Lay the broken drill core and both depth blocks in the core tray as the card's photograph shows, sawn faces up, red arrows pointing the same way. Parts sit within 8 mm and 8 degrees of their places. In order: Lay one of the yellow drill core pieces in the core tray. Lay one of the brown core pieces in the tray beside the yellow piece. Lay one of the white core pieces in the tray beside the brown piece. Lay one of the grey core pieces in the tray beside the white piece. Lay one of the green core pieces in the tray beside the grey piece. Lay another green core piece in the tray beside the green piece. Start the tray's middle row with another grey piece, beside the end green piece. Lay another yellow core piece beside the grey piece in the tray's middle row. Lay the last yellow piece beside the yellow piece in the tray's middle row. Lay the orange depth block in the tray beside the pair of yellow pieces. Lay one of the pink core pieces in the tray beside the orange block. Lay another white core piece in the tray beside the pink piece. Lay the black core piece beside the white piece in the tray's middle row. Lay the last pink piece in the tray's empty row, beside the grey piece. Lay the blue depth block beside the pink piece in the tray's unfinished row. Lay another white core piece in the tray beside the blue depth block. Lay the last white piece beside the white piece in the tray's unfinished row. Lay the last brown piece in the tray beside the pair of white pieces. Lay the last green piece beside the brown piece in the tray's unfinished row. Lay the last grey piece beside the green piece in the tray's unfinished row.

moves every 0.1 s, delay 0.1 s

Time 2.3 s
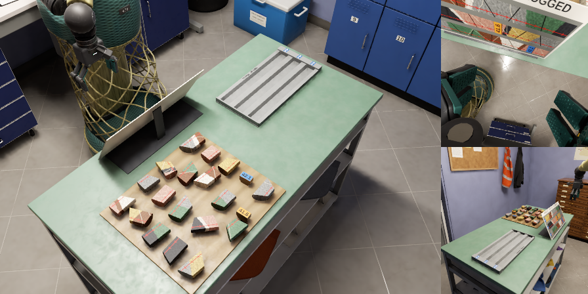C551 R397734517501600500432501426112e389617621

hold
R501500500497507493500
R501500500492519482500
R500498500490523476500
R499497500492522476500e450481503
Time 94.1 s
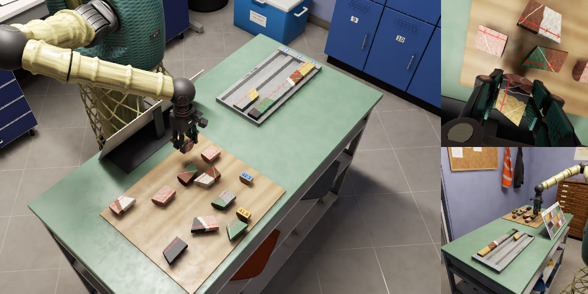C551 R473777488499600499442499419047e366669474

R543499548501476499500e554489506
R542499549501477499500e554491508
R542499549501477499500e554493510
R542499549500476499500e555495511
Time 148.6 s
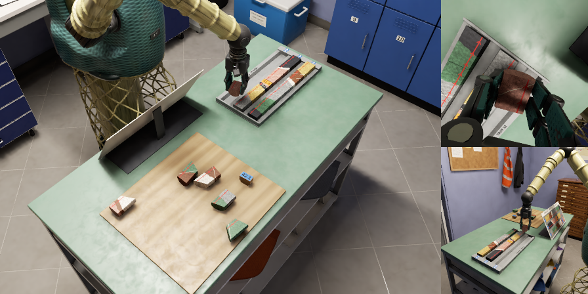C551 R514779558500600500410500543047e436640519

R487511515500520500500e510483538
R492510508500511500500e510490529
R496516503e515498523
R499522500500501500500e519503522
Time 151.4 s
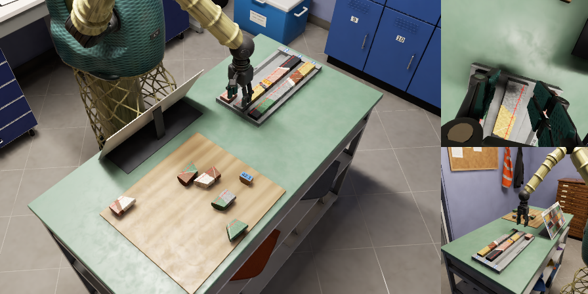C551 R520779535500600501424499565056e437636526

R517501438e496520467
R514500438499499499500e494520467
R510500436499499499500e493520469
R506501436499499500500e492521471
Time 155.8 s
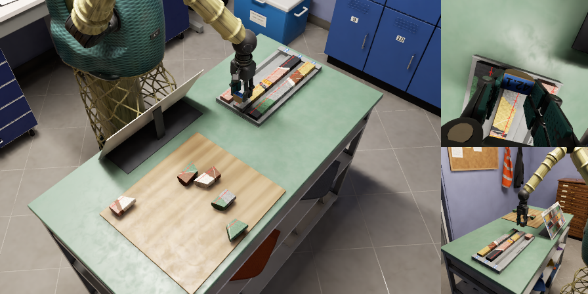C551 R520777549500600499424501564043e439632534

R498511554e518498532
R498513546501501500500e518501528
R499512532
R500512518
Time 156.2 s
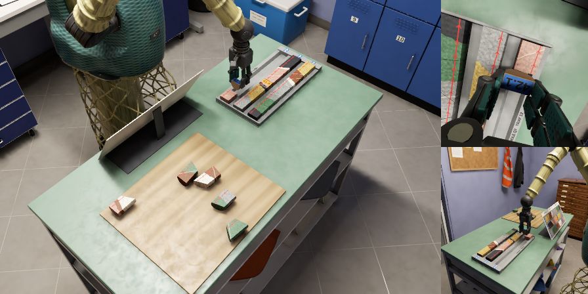C551 R519783573500600499425500566043e448631553

R500517507
R500522501
R500520500
R500513501
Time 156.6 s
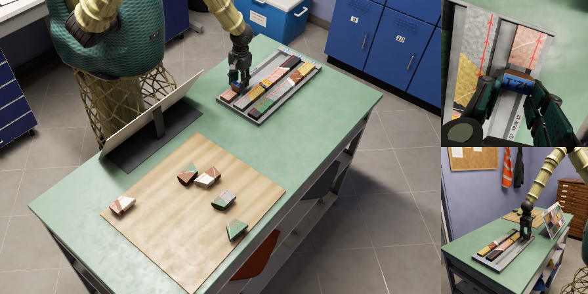C551 R519791574499600500425500566043e454634555

R500506501
hold
hold
hold
hold
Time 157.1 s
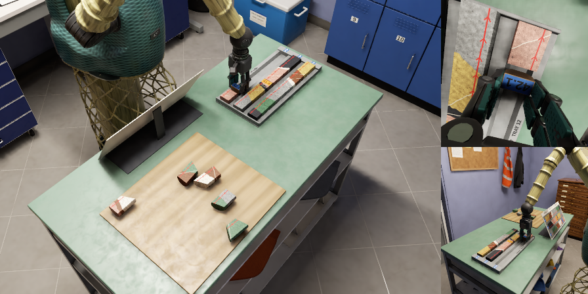C551 R519793575500600500425500566043e456635556

hold
R500500499
Re499501495
hold
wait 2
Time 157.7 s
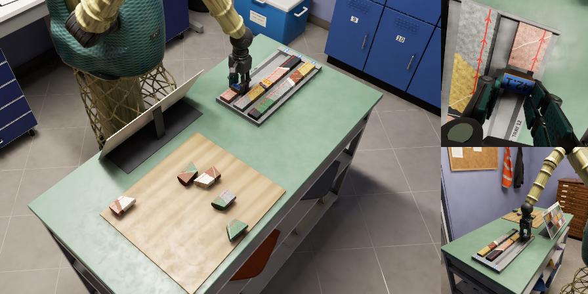C551 R519793574500600500425500566043e456636555

R497502497
R494505494500499500500
R495506494
R497505496500500500512
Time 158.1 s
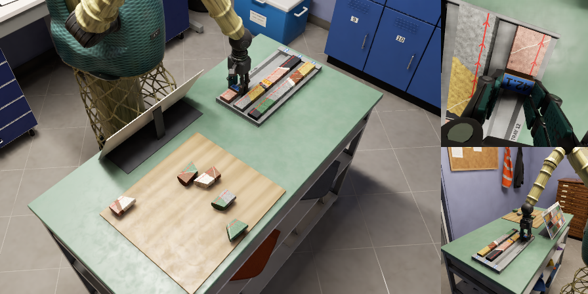C551 R517794573500600500424500566043e456636554

R499503499
hold
hold
R500498500
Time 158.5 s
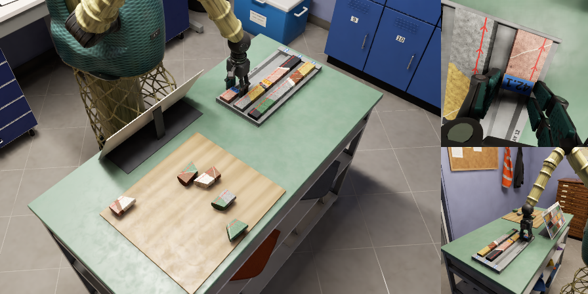C551 R517796572500600500425500566055e456636554

R500488500
R500477499500500500505
R500472491e478488487
R501472479e476491478
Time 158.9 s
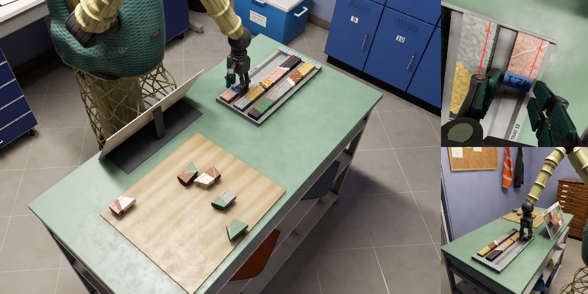C551 R517789571500600500425500566060e450632551

R503477462e476495470
R501484448e478500464
R497492441e478504460
R492498437e478506461
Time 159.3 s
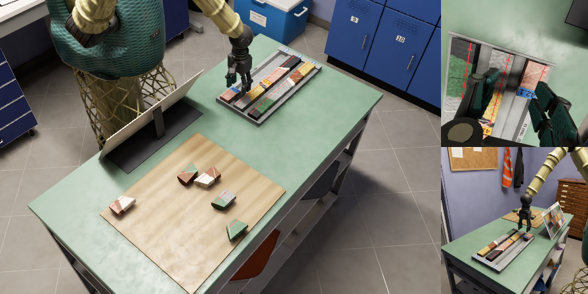C551 R517780553500600500425500566060e439632536

R486500436e476506463
R481500438499499500500e473505465
R476500440e470505467
R473499442e467504470
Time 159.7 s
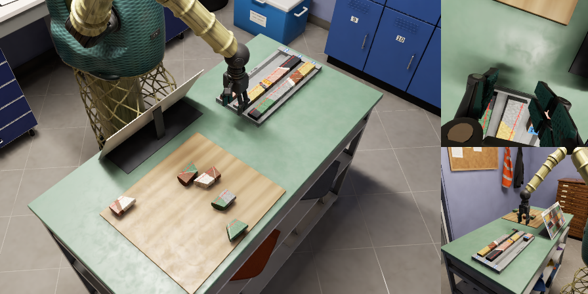C551 R510780525500600501424500565060e427635519

R469499444e464504472
R466500446e463504474
R462500447e461504476
R460499449e459504478
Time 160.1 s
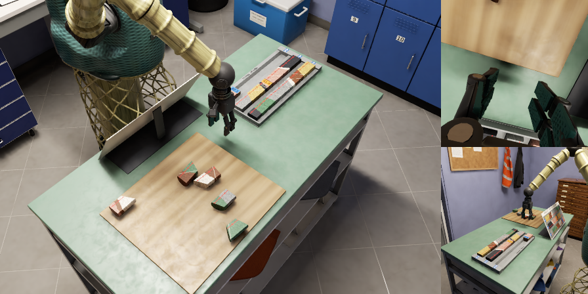C551 R496780500500600501424500565060e410637506

R458499451e458504480
R457499453e457504482
R454499454e455505484
R453499455e455506487
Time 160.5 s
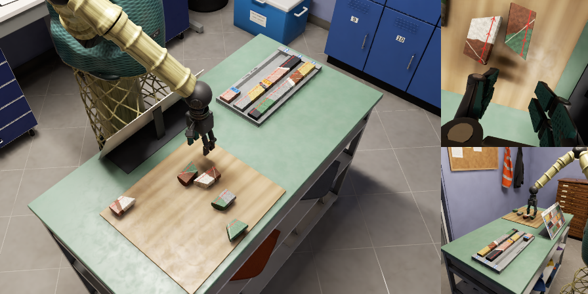C551 R477780479500600501424500565060e389640497

R452499457e455507489
R451499458e454508491
R449499459e454508494
R448499461e455508496
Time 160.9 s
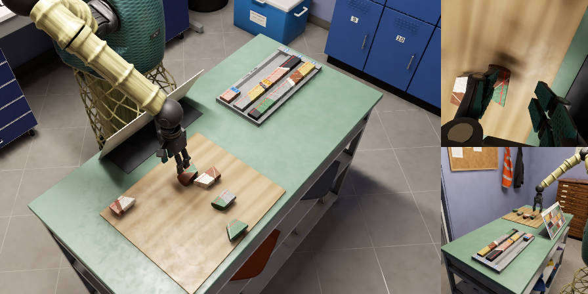C551 R458780462500600501424500565060e373643492

R448499462499499501500e457509497
R449499464e460509499
R453501467
R457504472e487497506
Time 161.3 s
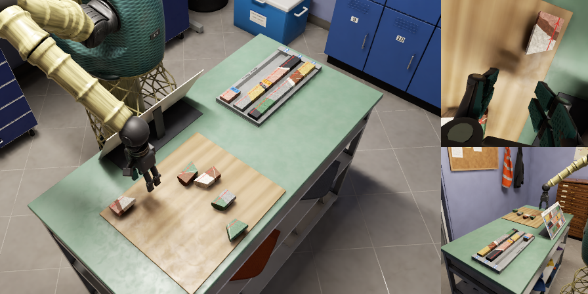C551 R435780445501600501423500564060e353648490

R465506477e506488509
R474506483e516486508
R484506490e516490505
R491504494e511495502
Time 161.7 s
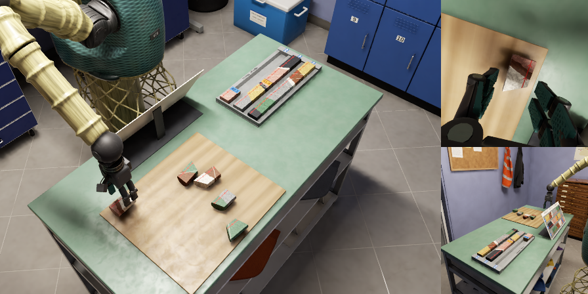C551 R419784434500600501423500564060e352645493

R495502497e507497501
hold
hold
R501499502
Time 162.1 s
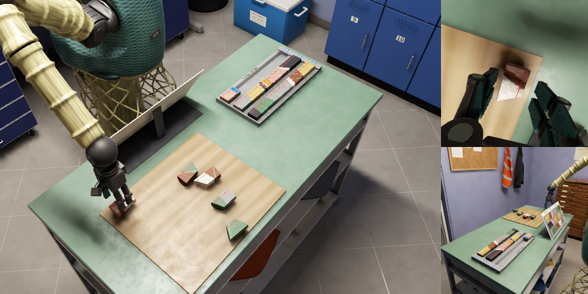C551 R417785432500600500423500564060e354645493

hold
hold
R501509500
R501519500500501500500
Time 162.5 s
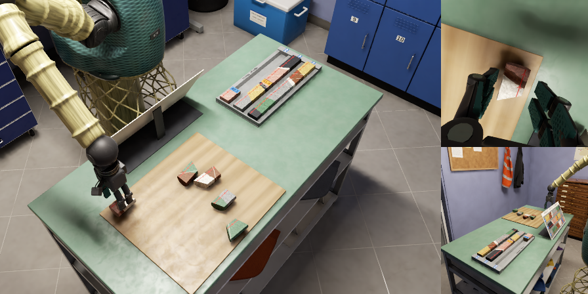C551 R417785433500600500423500564060e355645493

R500521500
R500518500e503509492
R500512501
R500507501500500500479
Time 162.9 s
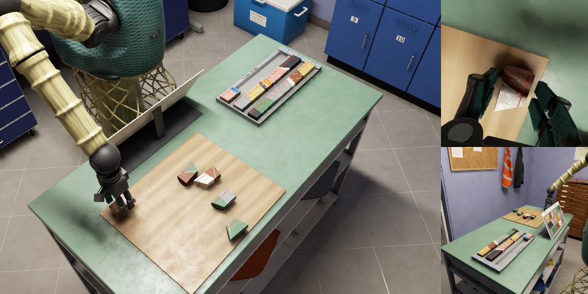C551 R417794432500600500424500565060e357649489

hold
R501500501
hold
R500498501
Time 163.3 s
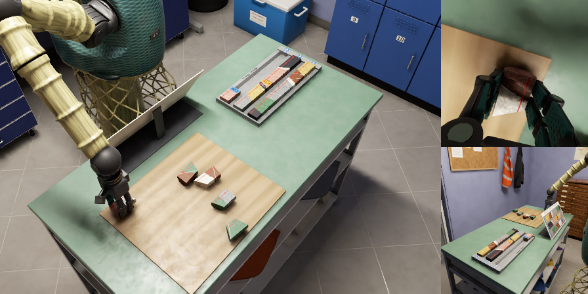C551 R417795432500600500424500565047e358649488

R500491501
R500481501
R500472501e489488512
R502467502e497482516
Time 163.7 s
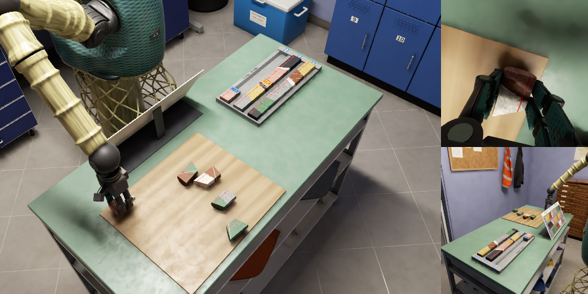C551 R417788433500600500424500565047e355646492

R509470505e513478518
R520477510
R535484518500500500500
R546490524e531489507
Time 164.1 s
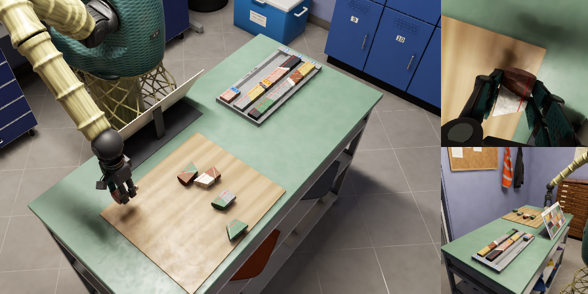C551 R426778437500600500424500565047e363638498

R552496530e537491506
R555498534e540493507
R555499537e541493509
R554499539e541494510
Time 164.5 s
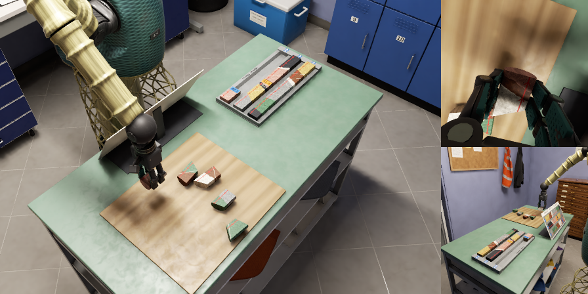C551 R449777451499600500424500565047e381634502

R552499541e539494512
R550499543e539494515
R549499545e539495517
R547499547e538495519
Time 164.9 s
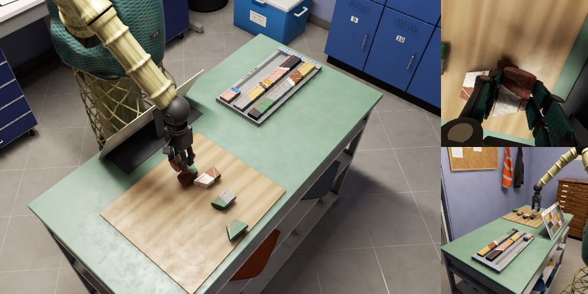C551 R471777469499600500424500565047e400631509

R545499548500501499500e537495521
R542499550e535496523
R540499552e534496525
R538499554e533497526
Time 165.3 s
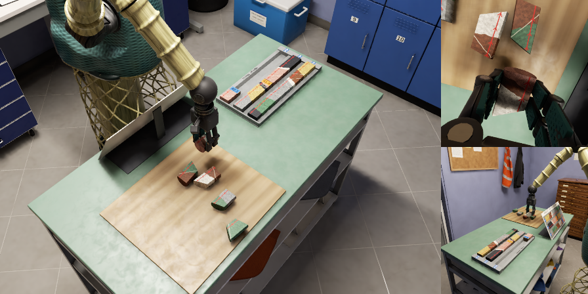C551 R490777491500600499425500566047e417629520

R536499555e531496528
R533499556e529497530
R531499558e527497531
R528499559e525497532
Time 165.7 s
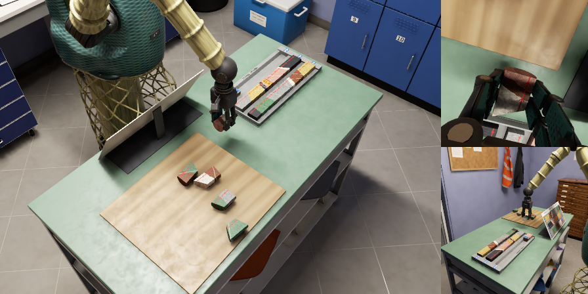C551 R505777516500600499425500566047e431627534

R525499561e523498533
R523499561e519499529
R521499562e518500529
R519500563501501500500e519500534
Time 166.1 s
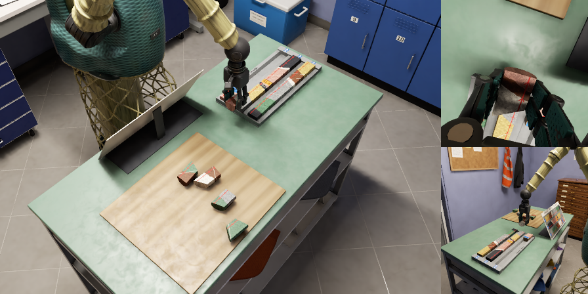C551 R515777543500600499425501566047e441627549

R517503564e520501537
R515506563e519502537
R511509556e518504534
R508511548e516506529
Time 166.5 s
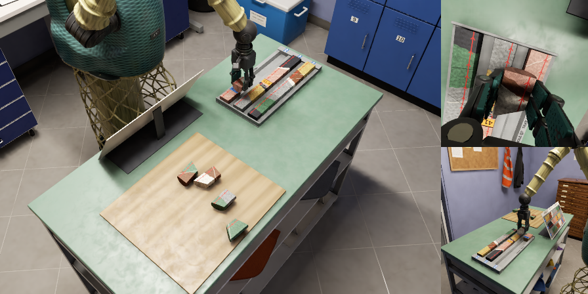C551 R522780570499600499425500566047e450628567

R505511533
R502510518
R500515507
R500521501
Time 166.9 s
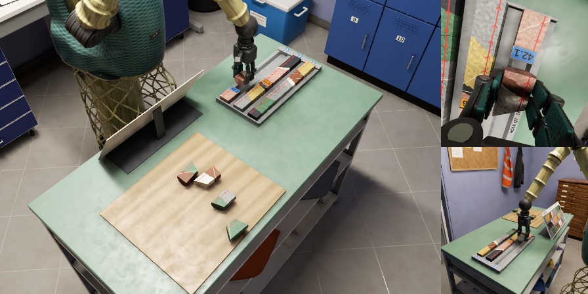C551 R523786580500600500425500566047e455631573

R500519500
R500513500
R500505500
hold
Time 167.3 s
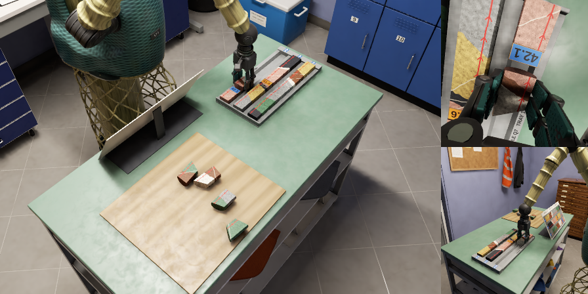C551 R523793580500600500425500566047e459634574

hold
hold
R496503497
R493506494
R494506494
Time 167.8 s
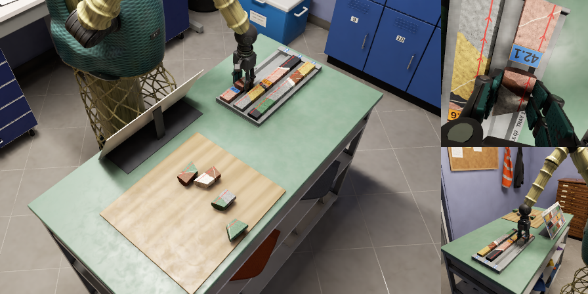C551 R523793579500600500425500566047e459634574

R497505496500500499512
hold
hold
hold
